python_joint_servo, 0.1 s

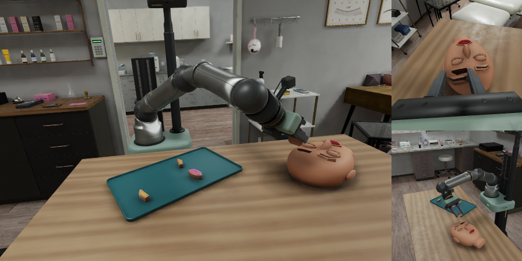R joints -39 58 -35 45 -98 -92 -100, 590 473 133, -32 73 -60, 92 39 -1, 42. Torso joints 394. Camera 1112 142 363, -94 9 -34, 12 99 -5
arm.servo_j([-0.685, 1.016, -0.609, 0.786, -1.719, -1.612, -1.745])
arm.gripper.move(0.042)
torso.move(0.394)

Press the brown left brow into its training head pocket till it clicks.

arm.servo_j([-0.636, 1.102, -0.583, 0.594, -1.707, -1.663, -1.699])
arm.gripper.move(0.032)
